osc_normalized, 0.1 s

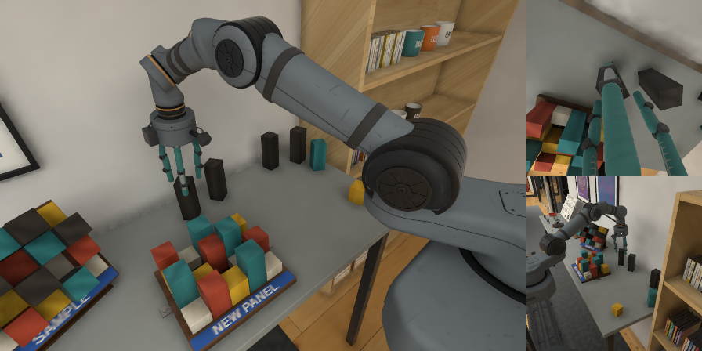R 708 199 127, 10 3 -100, 90 -43 7, 72. Base. Camera 89 398 557, 65 -49 -57, -63 -77 -5

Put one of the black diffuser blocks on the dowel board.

[0.000, 0.001, 0.004, 0.000, 0.000, 0.000, 0.50, 0.000, 0.000, 0.000]
